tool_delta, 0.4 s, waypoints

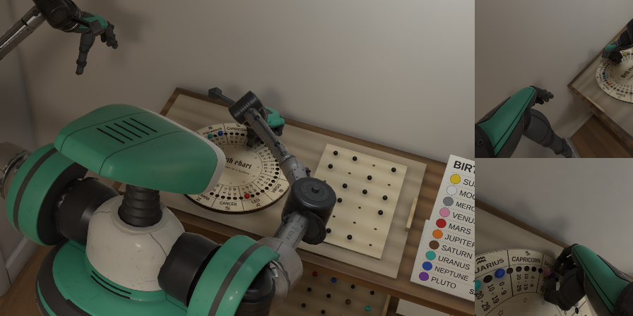R 127 1393 1412, -1 100 0, 58 0 82, 12, tips 17 28 106, 17 66 108, 6 44 73, -10 41 63, -22 41 57. L -262 1128 1394, -1 100 0, -53 0 -85, 96, tips 15 12 123, 21 -106 124, 4 -106 125, -13 -107 122, -28 -104 102. Base. Camera 1414, 4 72 69, 100 -5 0

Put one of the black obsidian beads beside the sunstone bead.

R477504476500500492501t500500501i500500500m500500501r500500502l500499502 L500500500 B500500500
